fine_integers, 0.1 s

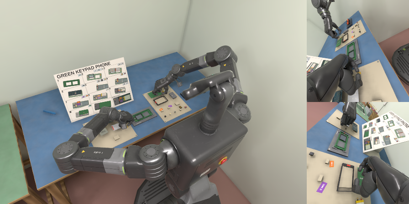R 517 -179 46, 0 0 -100, 35 93 0, 13, tips 17 28 106, 18 67 108, 6 44 74, -10 40 66, -22 39 60. L 410 128 18, -2 0 -100, -22 98 0, 0, tips 17 -36 106, 19 -55 108, 6 -44 66, -10 -41 59, -22 -41 53. Base. Camera -212 437 1015, 53 -41 -74, -54 -84 9
51659,-17902,4592,5660,30858,-19,1253,1677,2754,10600,1772,6658,10797,601,4355,7444,-972,4001,6627,-2158,3903,5997,41028,12787,1798,3422,-31069,-32,0,1740,-3603,10602,1922,-5483,10766,617,-4437,6627,-1017,-4115,5895,-2161,-4108,5343,0,0,0

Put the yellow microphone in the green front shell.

51648,-17889,4596,5660,30861,-31,1221,1678,2716,10630,1768,6669,10802,597,4356,7455,-975,4006,6551,-2142,3904,6006,41115,12303,1994,3285,-31074,-32,0,1765,-3900,10472,1968,-5194,10593,615,-4438,6617,-1040,-4141,5884,-2083,-4016,5402,8,-16,0
